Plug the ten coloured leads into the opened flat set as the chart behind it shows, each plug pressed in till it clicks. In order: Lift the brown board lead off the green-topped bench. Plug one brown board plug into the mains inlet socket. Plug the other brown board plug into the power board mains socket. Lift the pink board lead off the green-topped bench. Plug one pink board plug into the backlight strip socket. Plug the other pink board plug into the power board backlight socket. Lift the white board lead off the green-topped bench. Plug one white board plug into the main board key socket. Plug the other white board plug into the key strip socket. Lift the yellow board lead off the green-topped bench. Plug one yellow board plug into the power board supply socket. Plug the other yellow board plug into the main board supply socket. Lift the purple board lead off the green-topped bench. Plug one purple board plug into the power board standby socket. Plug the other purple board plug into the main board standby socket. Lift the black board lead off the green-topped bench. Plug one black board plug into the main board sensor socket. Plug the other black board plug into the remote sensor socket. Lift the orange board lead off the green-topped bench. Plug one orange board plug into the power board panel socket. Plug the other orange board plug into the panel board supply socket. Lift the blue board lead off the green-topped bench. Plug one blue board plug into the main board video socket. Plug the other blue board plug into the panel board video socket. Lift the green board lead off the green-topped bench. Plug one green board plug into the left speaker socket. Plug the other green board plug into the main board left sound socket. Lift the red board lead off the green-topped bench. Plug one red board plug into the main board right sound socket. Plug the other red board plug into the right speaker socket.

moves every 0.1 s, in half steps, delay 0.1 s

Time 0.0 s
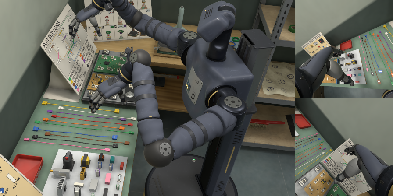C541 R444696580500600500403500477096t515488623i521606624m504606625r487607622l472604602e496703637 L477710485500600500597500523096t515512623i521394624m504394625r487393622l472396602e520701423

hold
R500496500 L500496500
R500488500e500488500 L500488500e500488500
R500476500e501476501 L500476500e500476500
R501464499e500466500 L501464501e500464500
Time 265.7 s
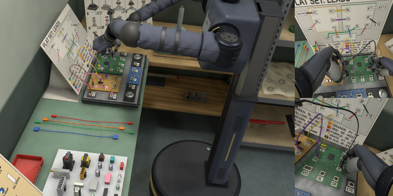C541 R469763651494595468401498513000t515538624i516556625m507545563r490543556l478542551e563686695 L462734613519584551595471513004t518468606i518441608m507455563r490457556l478458551e496656520

R501508501497512511500
R503512500498510507500
R501510499
R501510499e496500498
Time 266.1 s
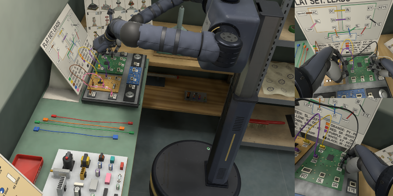C541 R468764651487594468402493519000t515538624i516556625m507545563r490543556l478542551e565690694 L462734613519584551595471513004t518468606i518441608m507455563r490457556l478458551e496656520

R500510500
R500508500
R501508501500500500500
R501508501
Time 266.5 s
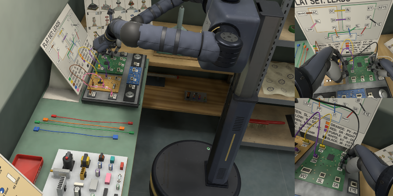C541 R468765651487594468402493519000t515538624i516556625m507545563r490543556l478542551e565689694 L462734613519584551595471513004t518468606i518441608m507455563r490457556l478458551e496656520

hold
hold
R501510499t501516494i503484494
R503514500t502520492i504481491
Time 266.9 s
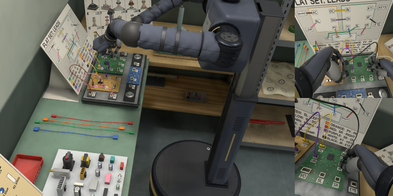C541 R468765651487594468402492519000t515538624i516556625m507545563r490543556l478542551e565690694 L462734613519584551595471513004t518468606i518441608m507455563r490457556l478458551e496656520

R503518500i504480491
R501520501
R501520501
R501518501
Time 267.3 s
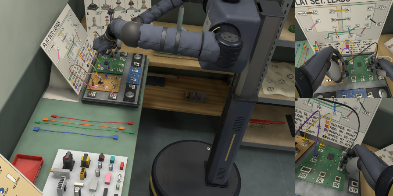C541 R468767651486594467402492519000t516539624i516556625m507545563r490543556l478542551e565690694 L462734613519584551595471513004t518468606i518441608m507455563r490457556l478458551e496656520

R501510501
R503506500
R500506500
hold
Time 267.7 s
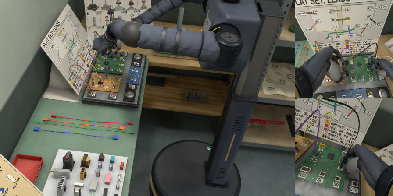C541 R468767651487594468402492519000t516539624i516556625m507545563r490543556l478542551e565690694 L462734613519584551595471513004t518468606i518441608m507455563r490457556l478458551e496656520

hold
Ri504481492
Rt501513495i502487495m500500502r500499502l500499501
Rt500500499i500500499m500499504r500499504l501499503
Rt499491500i499508500m500499509r500497507l501498507
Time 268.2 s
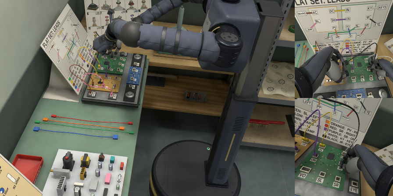C541 R468767651487594468402493519000t516539624i516556625m507544564r490542557l478541552e565690694 L462734613519584551595471513004t518468606i518441608m507455563r490457556l478458551e496656520

Rt499489501i499509501m500499506r500498507l500499504
Rt499490501i499509501r500499505
R501498499t500496500i499503500m500500502l500500502
Rr500500502
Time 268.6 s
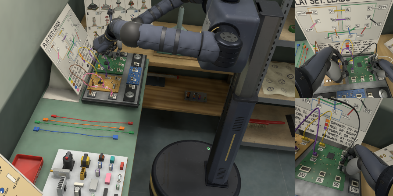C541 R468768651487594468402493519012t514528624i515566626m507543571r490540565l478540556e565691694 L461734613519584551595471513004t518468606i518441608m507455563r490457556l478458551e496656520

R501498501i500499500m499500502r500500501
R500488506m499500502l500500501
R501476513499500499500
R503458521495506491500m500501501 L504498502498496504500
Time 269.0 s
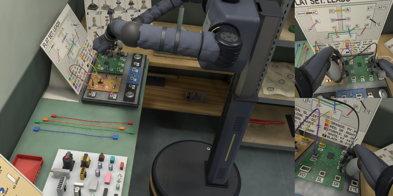C541 R469766652487594468402493519011t515528624i515566626m506543573r490540566l478539559e565688695 L461734613519584551595471513004t518468606i518441608m507455563r490457556l478458551e496656520

R506444527491514481500l501500501 L511496503497488508500
R508430530485522468500 L519494507496478514500e503500519
R513426529478528458500 L522492510496470517500e503522521
R512426519476532455500 L526490514495466521500e504538531
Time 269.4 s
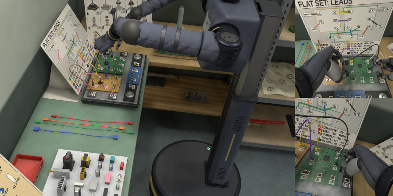C541 R471753658499592460406512531012t515528624i515565626m506544574r490540566l479539560e565679698 L464733614506586550595479525004t518468606i518441608m507455563r490457556l478458551e496657523

R507430502476532455500 L528490513494464524500e509546543
R504436478476532452500 L523492511496468520500e511544539
R500444455476532452500 L516494509498476515500e511540533
R496452436476532452500 L510498505498486510500e507530520
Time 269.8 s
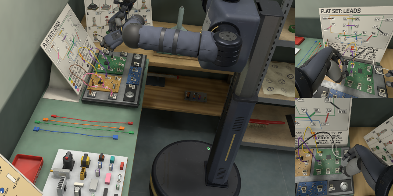C541 R473738655516580442426549546012t515528624i515565626m506544574r490540566l479539560e558676696 L468731617481587546588494548004t518468607i518441608m507455563r490457556l478458551e498666531

R494452427477532453500 L504500502498492504500e505520512
R496456423477530453500
R494460422477530456500
R495478416482524465500
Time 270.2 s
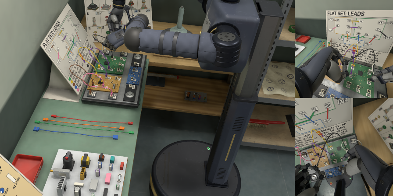C541 R472727639525560424460578549012t515528624i515565626m506544574r490540566l479539560e546677690 L469731617476587544585497552004t518468607i518441608m507455563r490457556l478458551e499668532

R493498417487516474500
R485508433494510487500
R477512453e466504474 Lt499495497
R482508473500500500500
